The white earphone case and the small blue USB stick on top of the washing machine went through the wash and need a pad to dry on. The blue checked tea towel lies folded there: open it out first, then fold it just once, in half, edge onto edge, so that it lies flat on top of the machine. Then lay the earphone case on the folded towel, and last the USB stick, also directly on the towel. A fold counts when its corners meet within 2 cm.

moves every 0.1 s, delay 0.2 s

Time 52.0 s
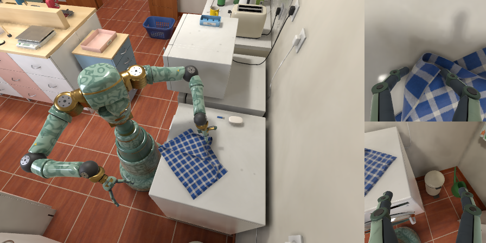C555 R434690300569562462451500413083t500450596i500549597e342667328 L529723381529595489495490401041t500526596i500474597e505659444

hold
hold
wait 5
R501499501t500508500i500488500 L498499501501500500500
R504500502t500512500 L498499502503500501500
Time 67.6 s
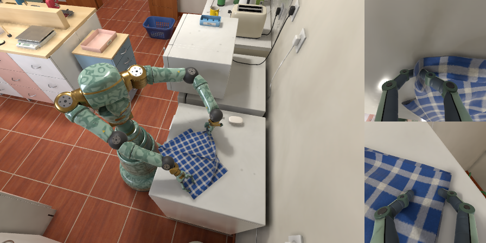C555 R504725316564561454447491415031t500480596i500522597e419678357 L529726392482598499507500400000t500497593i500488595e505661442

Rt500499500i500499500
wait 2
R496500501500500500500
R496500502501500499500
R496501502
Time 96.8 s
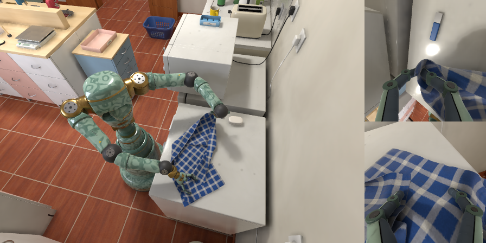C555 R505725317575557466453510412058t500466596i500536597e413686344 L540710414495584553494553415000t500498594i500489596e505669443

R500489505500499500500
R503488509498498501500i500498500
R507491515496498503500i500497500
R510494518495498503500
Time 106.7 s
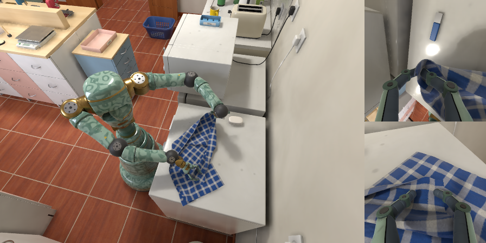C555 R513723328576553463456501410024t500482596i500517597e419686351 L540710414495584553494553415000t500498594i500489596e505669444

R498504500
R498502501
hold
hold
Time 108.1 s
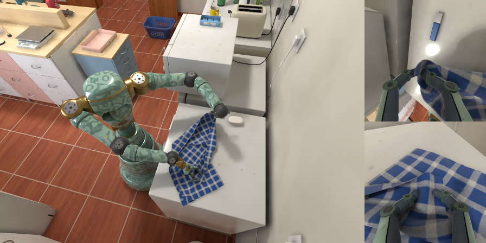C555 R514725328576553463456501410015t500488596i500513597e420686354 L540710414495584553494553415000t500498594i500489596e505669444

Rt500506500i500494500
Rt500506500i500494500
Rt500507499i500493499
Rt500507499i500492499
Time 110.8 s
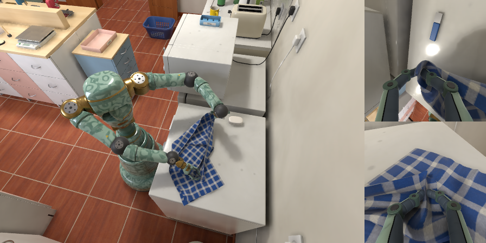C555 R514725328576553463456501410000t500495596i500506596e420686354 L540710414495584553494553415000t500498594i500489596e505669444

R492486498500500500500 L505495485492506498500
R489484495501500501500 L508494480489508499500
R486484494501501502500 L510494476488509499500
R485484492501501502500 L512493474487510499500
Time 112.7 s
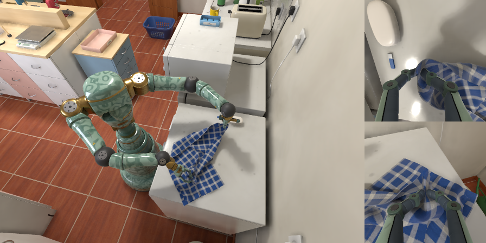C555 R503712321573557462454500411000t500495596i500506596e408680338 L551706391509599515468517407000t500498594i500489596e506668433

hold
hold
R498497501 L498497501
R498492501e503493503 L498493501e500494496
R498485500e503486504 L498486501e499488496
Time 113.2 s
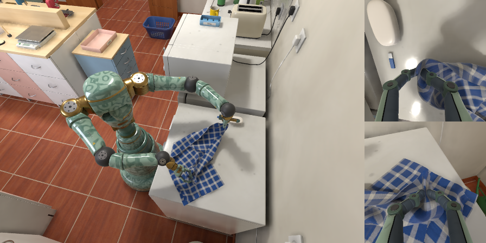C555 R503712321573557462454500411000t500495596i500506596e408680338 L551706391509599515468517407000t500498594i500489596e506668434

R498480501e503481505 L498480500e499482495
R498476501e503478505 L498475501e499480495
R498471501499501500500e502475504 L498470501e499478495
R498473501e502477504 L498474501e499479495
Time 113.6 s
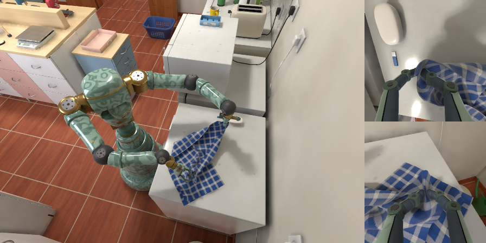C555 R503706321573557462454500411000t500495596i500506596e408675339 L551701391509599515468517407000t500498594i500489596e506663434

R498478501500500500500e502480505 L498479500e499481495
R498480501e502480505 L498480500e499481495
R498479501e502479505 L498478501e499480495
R498478501e503478505 L498478501e499479496
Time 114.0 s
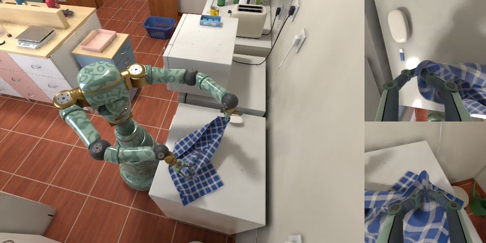C555 R503696321572557461453500412000t500495596i500506596e408666340 L551690391509599515468517407000t500498594i500489596e506654433

R498477501e503478505 L498478501e499479495
R498477500e503477505 L498477500e499479495
R498477500e503477504 L498476500e499478495
R498480501e503480504 L498480501e499480495
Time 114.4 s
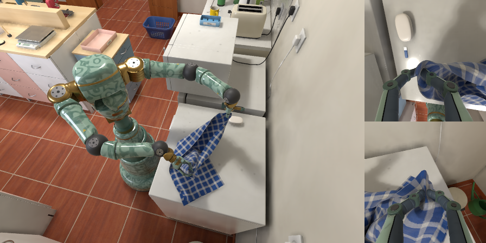C555 R503687321572557461453500412000t500495596i500506596e408656341 L551681391509599515468517407000t500498594i500489596e505645433

R498481501e502481504 L498481501e499482495
R498481501e502481504 L498481501e499482495
R498480501e502481504 L498480500e499482495
R498483501e503483505 L498483501e499483495
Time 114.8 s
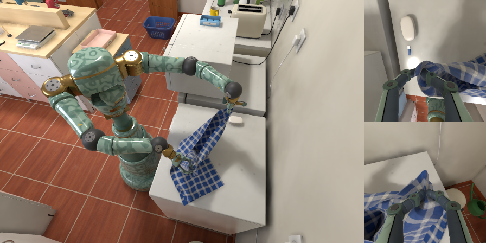C555 R503678321572557461453500412000t500495596i500506596e409647342 L551672391509599515468517407000t500498594i500489596e505636432

R498489501e503486506 L498488501e499485495
R497495501
hold
hold
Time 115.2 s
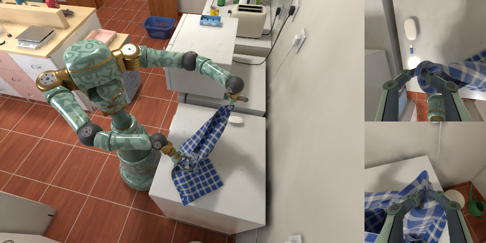C555 R503672321572557461453500412000t500495596i500506596e409640343 L551666391509598515468517407000t500498594i500489596e504629432

hold
hold
R498498501
hold
hold
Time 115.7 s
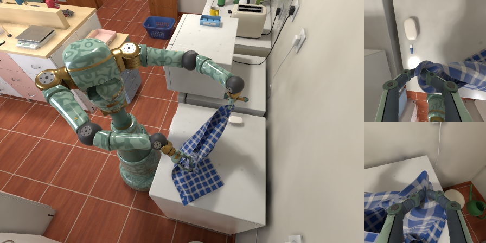C555 R503672321572557461453500412000t500495596i500506596e409640343 L551666391509599515468517407000t500498594i500489596e504629432

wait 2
R497495500500500499500 L498495500499501499500
R496490500500500498500 L499490500498501497500
R495482499499500497500 L501483500496502494500
R494475498498500496500 L503477500494504492500
R494467497497500495500 L505469500491505490500
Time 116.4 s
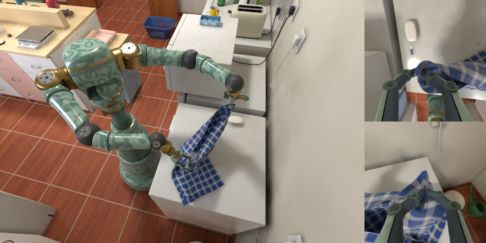C555 R503669320573556461453500412000t500495596i500506596e408639342 L552663391512598513467516407000t500498594i500489596e504628433

R493461496497500494500 L506463499490506488500
R492458496497500493500 L507460499489506487500
R492457496496500493500 L507459499489506487500
R492456496496500493500 L507459499488506486500
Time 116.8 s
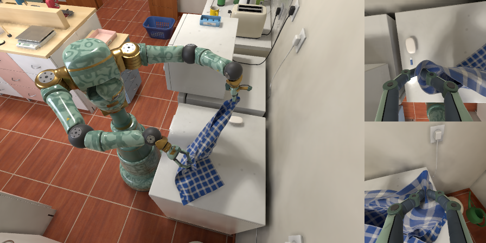C555 R501655319577549459453500412000t500495596i500506596e404635338 L555650390527596499462510408000t500498594i500489596e504625438

R493456496496500493500 L507459499488507486500
R494456496496500492500 L506458499489506486500
R496455496496500492500 L506457498489506485500
R498455496496500492500 L505456498489505485500
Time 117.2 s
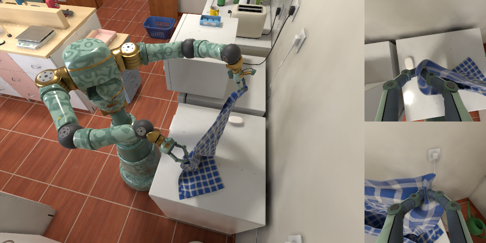C555 R499637317582538457453500412000t500495596i500506596e401628334 L559633389545587479455502411000t500498594i500489596e504621444

R499455496496500492500 L504456498489505485500
R500454496495500491500 L503455498489504485500t500483487i500529481
R501454497495500491500i500461442 L502454498489504485500t500480484i500532476
R502454497495501491500 L502454498489504485500t500477480i500535470
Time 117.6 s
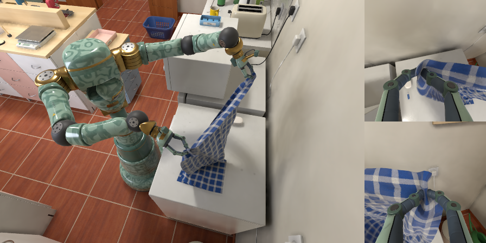C555 R499618315586525455454500411000t500495596i500505596e400622334 L562615387560571463448499414000t500499595i500489596e504619446

R502454496495501491500 L502454498489504484500t500475476i500537464
R502454496495500491500 L502454498489504484500t500474472i500538458
R502454497495500491500 L502454497489504485500t500472467i500539451
R502454497495500490500 L502455497489504485500i500539452
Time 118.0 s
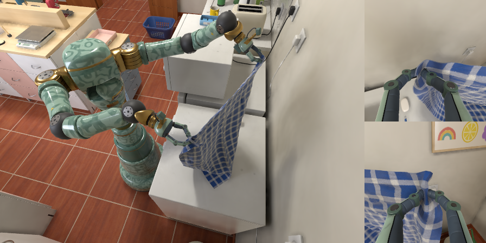C555 R501598313588510453453500412000t500495596i500505596e402614336 L564595386571549449443498418000t500498594i500489596e503616445

R501454497495500490500 L503455497489504485500t500473468
R501455497495500491500 L503455497489504485500
R501458497496500492500 L502458498490503485500
R501464497496500493500 L501464499491503487500
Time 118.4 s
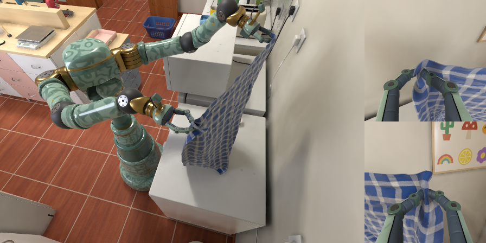C555 R503578311588495453453500412000t500495596i500505596e406606341 L566576384575524439437498422000t500498594i500489596e504613442

R500470498497500494500 L500470499493503490500
R498479499498500496500 L500479499495502493500t500473469
R496487500499500497500 L499487500497501496500t500474472i500539457
R496494500499501498500 L498493500498500498500t500478480i500536469
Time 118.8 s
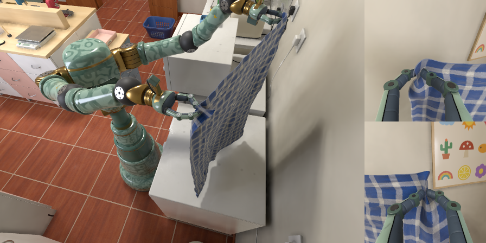C555 R505564310588485454454500411000t500495596i500505596e412598351 L567561383575503434434500425000t500498594i500489596e503609437

Lt500483487i500530479
Lt500481485i500532476
R495501502 Lt500478481i500535470
Lt500476476i500537463
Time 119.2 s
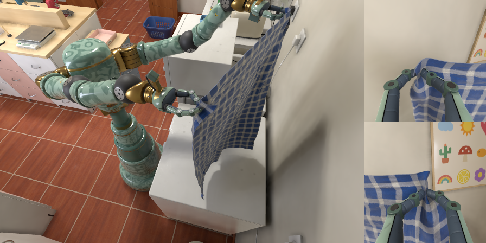C555 R505562310587482454453500412000t500495596i500505596e416595357 L568559383575500433433500425000t500498594i500489596e503608436

Lt500476477i500537465
Lt500481484i500532476
Lt500478481i500535470
Lt500476477i500537464
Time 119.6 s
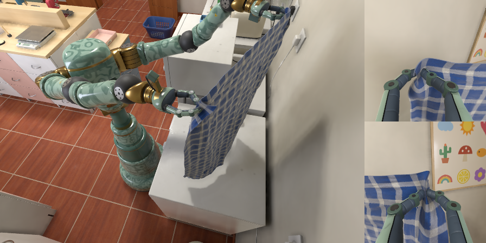C555 R505562310587482454453500412000t500495596i500505596e415596356 L567559383575500433433500425000t500498594i500489596e503608436

Lt500474472i500538457
Lt500473468i500539452
hold
hold
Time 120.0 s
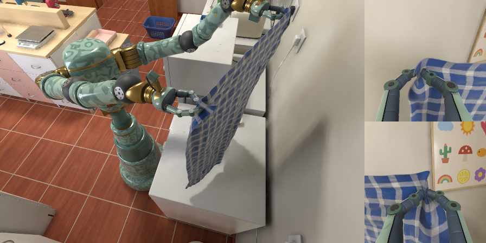C555 R505562310587482454453500412000t500495596i500505596e415596356 L568559383575500433433500425000t500498594i500489596e503608436

hold
hold
Lt500473469
hold
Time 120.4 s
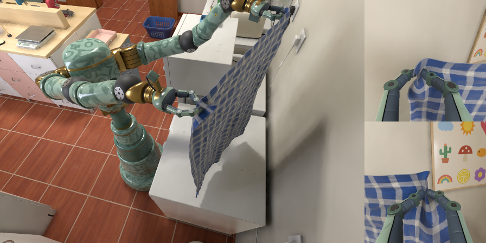C555 R505562310587482454453500412000t500495596i500505596e415596356 L568559383575500433433500425000t500498594i500489596e503608436

hold
hold
hold
hold
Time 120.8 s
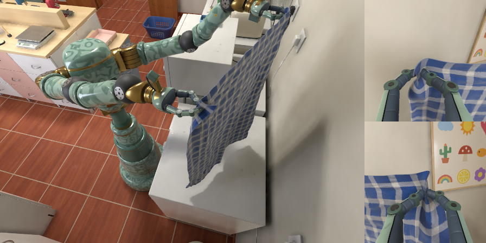C555 R505562310587482454453500412000t500495596i500505596e415596356 L568559383575500433433500425000t500498594i500489596e503608436

hold
hold
hold
hold
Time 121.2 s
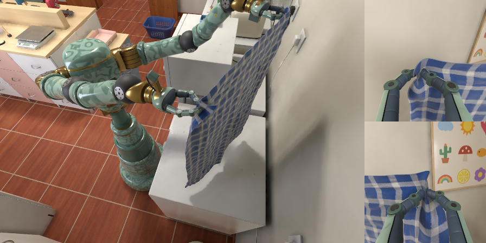C555 R505562310587482454453500412000t500495596i500505596e415596356 L568559383575500433433500425000t500498594i500489596e503608436

hold
hold
hold
hold
